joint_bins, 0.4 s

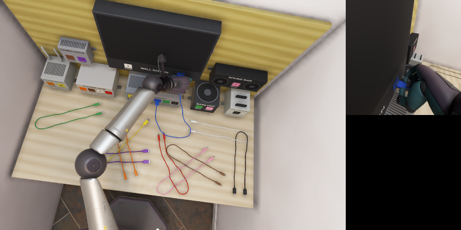R joints -20 72 -72 49 36 46 83, 819 -151 217, 53 -1 -85, 6 -100 5, 6, tips 19 32 107, 18 63 107, 6 45 63, -10 43 56, -22 42 51. Torso joints 619. Base. Camera 314 -78 1158, 33 -6 -94, 12 -99 11

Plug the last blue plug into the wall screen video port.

129 131 126 123 127 131 135 0 128 128 128 128 128 128 128 128 128 128 128 128 128 128 128 128 128 128 128
